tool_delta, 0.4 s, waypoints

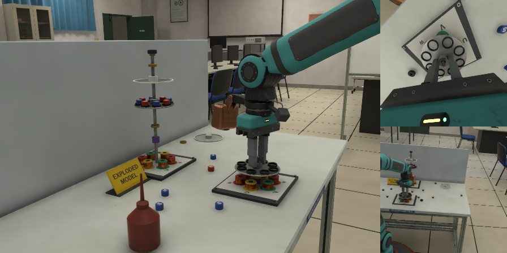R 163 292 835, 0 100 0, -77 0 -64, 25. Camera 358, 0 23 97, 100 2 0

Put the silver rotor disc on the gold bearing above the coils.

R500500517500500500490
